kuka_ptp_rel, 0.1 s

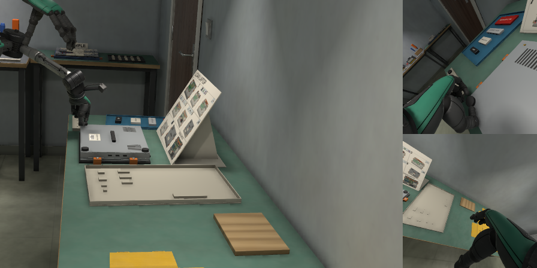R joints 7 136 40 108 121 -73 43, 438 -196 443, 0 0 -100, 100 0 0, 96, tips 15 -12 123, 21 106 124, 4 106 125, -13 107 122, -28 104 102. L joints 83 93 -91 125 51 -97 127, 366 465 41, 1 -1 -100, 2 -100 1, 16, tips 17 -25 107, 17 -69 108, 6 -44 74, -10 -40 66, -21 -39 59. Torso joints 213. Base. Camera 906 -1664 658, -4 96 -27, 99 6 8

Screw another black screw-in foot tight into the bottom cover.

L: PTP_REL {A1 -0.16, A2 -1.90, A3 0.69, A4 -2.49, A5 2.99, A6 -2.64, A7 4.88}
L: GRIP(4.5)
L: SET_thumb({thumb_x 0.0, thumb_y -3.7, thumb_z 0.0})
L: SET_index({index_x 0.5, index_y 1.0, index_z 0.0})
